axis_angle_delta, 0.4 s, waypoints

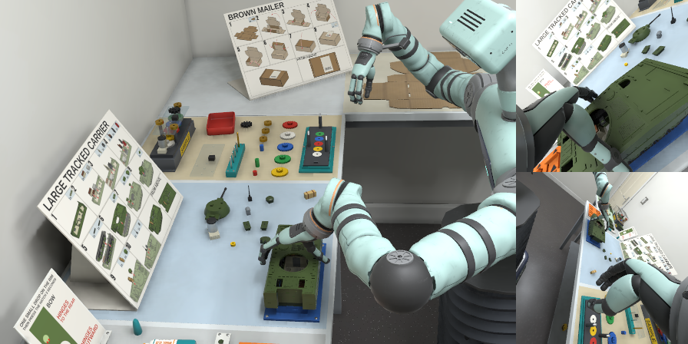R 392 -350 202, 0 0 -100, 53 85 0, 26, tips 12 20 104, 18 59 105, 4 59 106. L 531 148 63, 3 -7 -100, -100 0 -3, 81, tips 12 27 93, 18 -101 97, 3 -103 98. Base. Camera 384 1183 919, 17 -84 -52, -99 -14 -9

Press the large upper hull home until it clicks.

right position: 0.0 0.0 0.0; gripper: 2.6; thumb: 0.0 0.0 0.0; index: 0.0 -0.1 0.0; middle: 0.0 0.1 -0.1
left position: -0.3 0.1 2.3; rotation: 0.91 0.42 0.00 3.8; thumb: 0.1 -0.3 0.3; index: 0.0 0.1 0.0; middle: 0.0 0.0 0.0
